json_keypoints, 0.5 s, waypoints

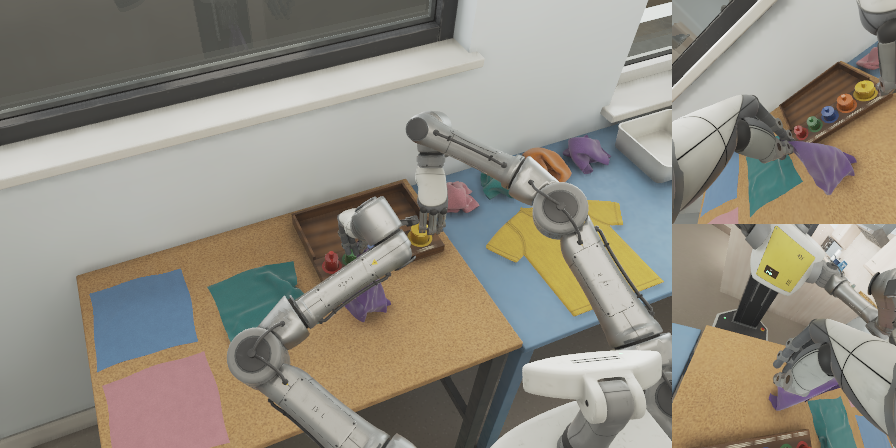R 663 -71 262, 1 0 -100, -91 41 -1, 5, tips 17 40 134, 27 62 137, 7 60 135, -11 61 131. L 663 120 263, 0 0 -100, -100 -1 0, 0, tips 18 -49 134, 27 -58 137, 5 -45 132, -11 -51 131. Base. Camera -187 501 1338, 64 -24 -73, -37 -93 -2
{"right": {"points": [661.7, -70.3, 381.7, 674.2, -75.8, 261.8, 651.2, -65.5, 261.6], "thumb": [16.8, 39.7, 133.9], "index": [26.5, 62.2, 136.5], "middle": [6.7, 60.0, 135.3], "ring": [-11.3, 61.2, 131.5]}, "left": {"points": [663.8, 119.7, 383.5, 653.2, 119.8, 263.5, 673.2, 119.9, 263.4], "thumb": [18.4, -49.5, 133.9], "index": [26.7, -57.6, 136.8], "middle": [4.7, -45.0, 132.2], "ring": [-11.3, -51.2, 131.2]}, "base": [0.0, 0.0, 0.000]}

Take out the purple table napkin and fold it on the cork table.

{"right": {"points": [666.2, -75.8, 372.4, 682.7, -95.9, 252.0, 641.2, -59.4, 253.0], "thumb": [14.0, 25.0, 134.1], "index": [25.9, 77.4, 135.9], "middle": [6.6, 75.1, 135.3], "ring": [-11.3, 76.7, 131.5]}, "left": {"points": [662.8, 119.4, 390.9, 653.3, 119.3, 270.9, 673.3, 119.4, 271.0], "thumb": [22.0, -81.8, 115.5], "index": [19.4, -32.3, 125.0], "middle": [5.3, -40.8, 128.8], "ring": [-11.3, -51.3, 131.2]}, "base": [-0.9, 0.0, 0.000]}
